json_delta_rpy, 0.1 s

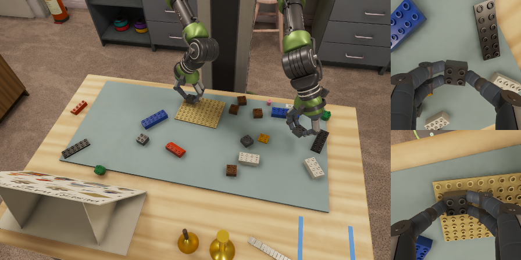R 362 -49 41, 0 4 -100, 9 99 4, 25, tips 0 -21 144, 12 21 147, -12 21 147. L 461 345 72, 0 0 -100, 66 76 0, 25, tips 0 21 144, 12 -21 146, -12 -21 146. Base. Camera 1065 198 816, -57 -20 -80, -24 97 -6

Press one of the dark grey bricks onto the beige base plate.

{"right": {"position": {"x": 0.1, "y": -1.3, "z": -0.1}, "grip": 0.08}, "left": {"grip": 0.08}}
